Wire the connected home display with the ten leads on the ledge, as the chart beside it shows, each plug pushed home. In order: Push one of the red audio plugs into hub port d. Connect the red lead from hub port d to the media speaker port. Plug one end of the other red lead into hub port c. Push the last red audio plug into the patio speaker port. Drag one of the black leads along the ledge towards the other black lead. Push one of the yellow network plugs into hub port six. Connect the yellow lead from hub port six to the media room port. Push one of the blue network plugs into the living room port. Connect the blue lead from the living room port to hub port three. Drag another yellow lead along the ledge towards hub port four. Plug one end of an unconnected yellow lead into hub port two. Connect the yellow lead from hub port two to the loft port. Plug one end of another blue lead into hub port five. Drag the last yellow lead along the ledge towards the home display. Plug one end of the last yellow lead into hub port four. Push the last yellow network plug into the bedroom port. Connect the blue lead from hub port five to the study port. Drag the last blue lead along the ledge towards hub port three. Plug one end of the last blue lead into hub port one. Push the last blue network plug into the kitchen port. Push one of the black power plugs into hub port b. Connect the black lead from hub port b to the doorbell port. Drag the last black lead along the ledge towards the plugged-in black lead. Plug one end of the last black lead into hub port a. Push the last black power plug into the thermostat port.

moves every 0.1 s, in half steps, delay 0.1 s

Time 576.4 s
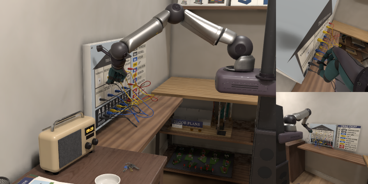C514 R465584636464592513534500594000t518534606i519555608m507545562r490543555l478542550e544499644

R473498530
R482498516500502500500m499500500
R493498507m500499501
hold
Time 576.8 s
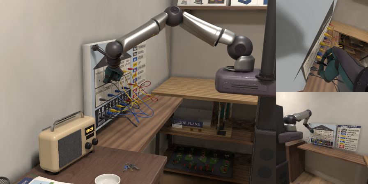C514 R461584640465592515536499593001t518534606i520555608m506545562r490543555l478542550e543501644

hold
R500498503501502504500
R497500503502504509500
R494502502502506511500
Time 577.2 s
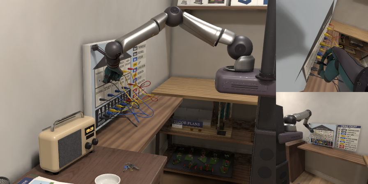C514 R461584640463592515537499593001t518534606i520555608m507545562r490543555l478542550e543501643

R493502504501506513500
R493500504
R494498505
R494496505501502501500
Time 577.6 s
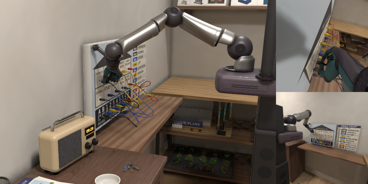C514 R459585641459589517540501592001t517534606i520555608m507545562r490543555l478542550e542502643

R493496504
R493494504
R493492504t501507495i501489493
Rt502509494i502487492
